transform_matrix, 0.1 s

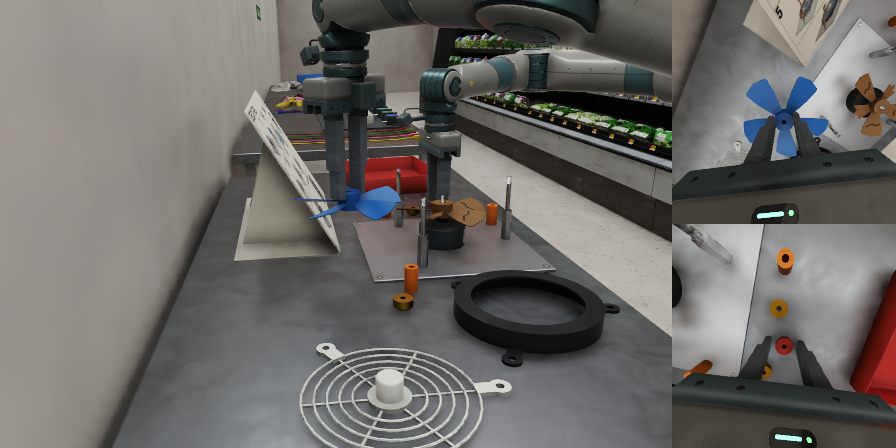R 606 -233 834, 0 0 -100, 47 -88 0, 47. L 694 181 975, 0 0 -100, -45 -89 0, 33. Camera 469 959 1189, 29 -90 -32, -96 -29 -3
right matrix: 0.884 0.467 0.001 0.606 0.467 -0.884 -0.002 -0.233 0.000 0.002 -1.000 0.834; gripper: 0.047
left matrix: 0.893 -0.449 0.003 0.694 -0.449 -0.893 0.000 0.181 0.002 -0.002 -1.000 0.975; gripper: 0.033

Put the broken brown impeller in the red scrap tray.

right matrix: 0.884 0.468 0.001 0.606 0.468 -0.884 -0.002 -0.232 -0.001 0.002 -1.000 0.854
left matrix: 0.893 -0.449 0.003 0.694 -0.449 -0.893 0.000 0.181 0.003 -0.001 -1.000 0.975; gripper: 0.022
